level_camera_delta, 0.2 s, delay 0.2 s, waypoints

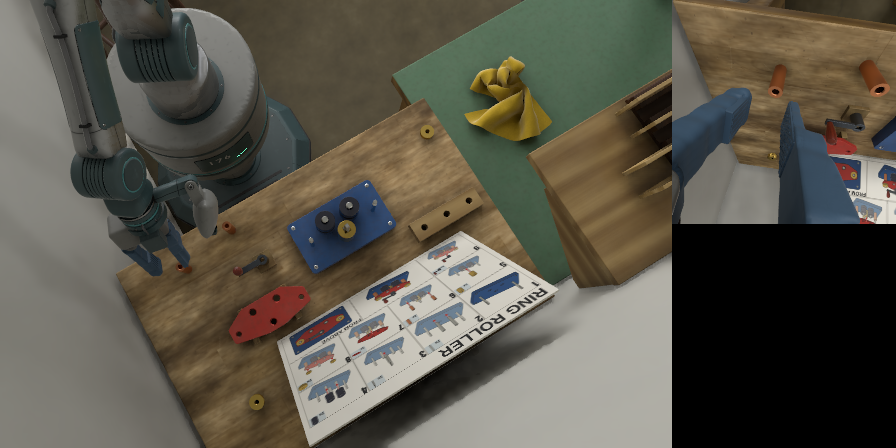R -282 940 105, 15 91 -38, 94 0 35, 34. Camera 1033, 0 98 18, 100 0 0

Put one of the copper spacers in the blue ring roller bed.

R501500500
